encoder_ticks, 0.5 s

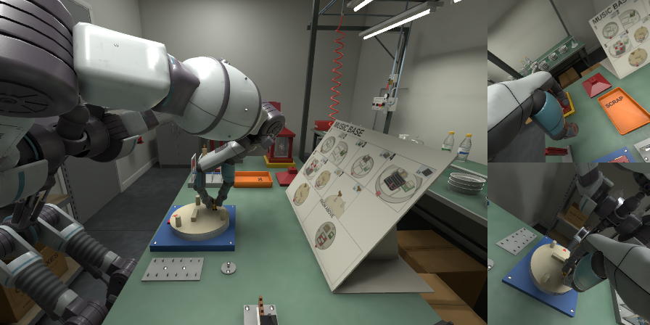R joints 155 23 -118 93 -34 102 47, 624 -61 63, -6 -2 -100, -98 -21 7, 3, tips 22 47 153, 34 70 154, 9 70 155. L joints 149 74 -83 122 79 -91 57, 643 361 198, 1 0 -100, -98 -20 -1, 31, tips 21 -22 153, 22 -93 155, 9 -54 93. Torso joints 281. Camera 792 -577 346, -16 94 -31, 98 17 1
3807,2308,704,3110,1659,3212,2582,3,22,47,153,34,70,154,9,70,155,3748,2894,1099,3440,2944,1008,2699,31,21,-22,153,22,-93,155,9,-54,93,281

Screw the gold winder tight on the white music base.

3813,2269,767,3174,1454,3349,2248,15,22,40,153,34,75,155,9,76,155,3747,2893,1098,3440,2943,1008,2700,30,21,-22,153,22,-93,154,9,-54,92,282
